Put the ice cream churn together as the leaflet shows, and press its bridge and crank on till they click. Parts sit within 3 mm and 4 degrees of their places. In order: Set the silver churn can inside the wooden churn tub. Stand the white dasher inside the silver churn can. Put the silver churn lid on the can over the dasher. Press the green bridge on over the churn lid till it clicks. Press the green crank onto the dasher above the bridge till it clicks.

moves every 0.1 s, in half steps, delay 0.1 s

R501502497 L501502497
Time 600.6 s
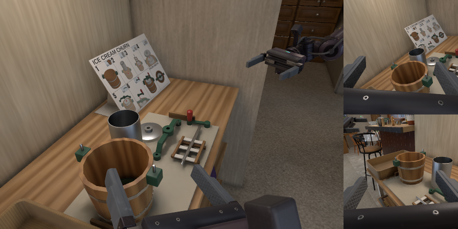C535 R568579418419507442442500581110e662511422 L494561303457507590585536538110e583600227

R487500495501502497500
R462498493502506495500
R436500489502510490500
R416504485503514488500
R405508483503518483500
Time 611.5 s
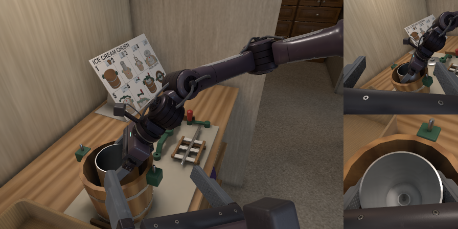C535 R457618359430570490486500599103e564568417 L494561302457507590585536538110e584600227

R503502501
hold
R503500501500500500500
R503500501
hold
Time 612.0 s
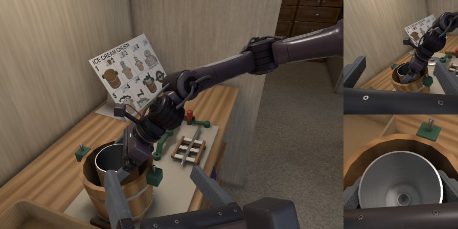C535 R457618359430570490486499599110e564568417 L494561302457507590585536538110e584600227

hold
R512476503
R524452505
R534438513497508497500
R544440524492516493500
R548456540489522490500
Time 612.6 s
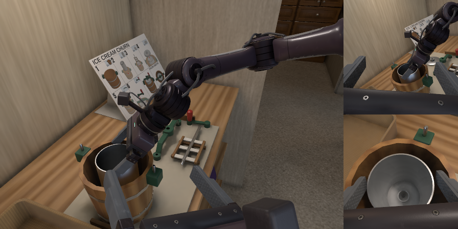C535 R461610360430571491488501599110e566566420 L494561302457507590585536538110e584600227

R550480552486528489460
R548498558484530488460
R547506556483532486460
R544510555483532486500
R542512554485532485500
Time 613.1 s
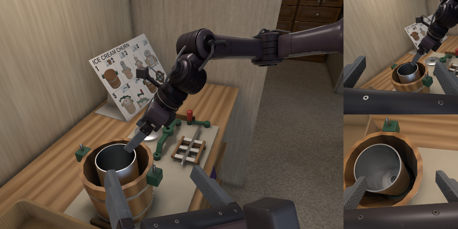C535 R474603373436577498514514598110e572566425 L494561302457507590585536538110e584600227

R541514552485530487460e517486519
R539514548484530488460e518468525
R539514548484532488468e517458528
R538514546484532488500e516458526
R537516547483530486500e517460523
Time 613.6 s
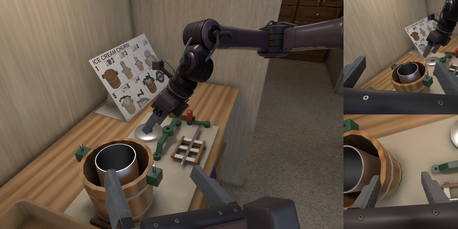C535 R484607387446584503544525586057e578561432 L494561302457507590585536538110e584600227

R536516545485530485500e516460521
R535518544485530487500e517462519
R535518544484530488500e518464516
R537518543484532488500e521462517
R536518541484532488500e522474514
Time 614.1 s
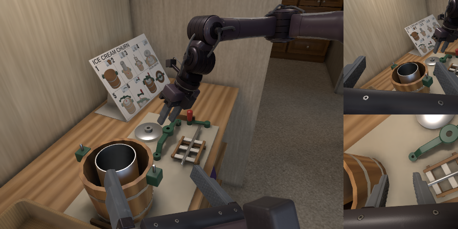C535 R494611399458591503570530565038e584551438 L494561302457507590585536538110e584600227

R534518542484530488500
R534520542485530485500
R534520542485530487500e517486508
R533522540484530488500e519484509
R534522542484530488500
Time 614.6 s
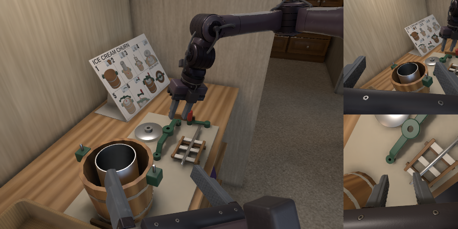C535 R503616411470595499589528536038e590547441 L494561302457507590585536538110e584600227

R536524541484530488500
R534524542484530488500
R534526542484530488500
R534530542485530487500
R534530542485530487500
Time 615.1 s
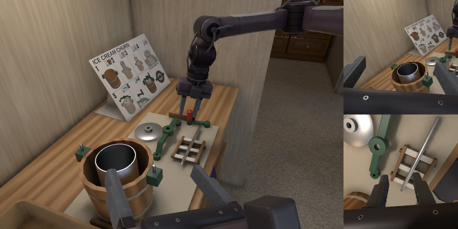C535 R512622423480598491598520505038e597547443 L494561303457507590585536538110e584600227

R536534541484530488500
R534538542484530488500
R532544538485530487500
R527548532486526489500
R518542520490520493500
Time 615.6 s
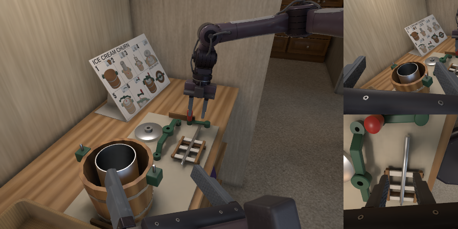C535 R520631433488598482597508477038e600550443 L494561303457507590585536538110e584600227

R510532508494514496500
R504518500497506497500
hold
R502500499502500499500
R502500499
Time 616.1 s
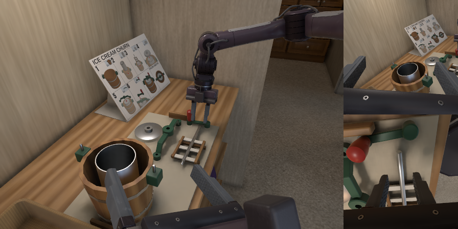C535 R523639437490597476593500463038e599552442 L494561303457507590585536538110e584600227

hold
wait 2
R500500496
R499500494
hold
hold
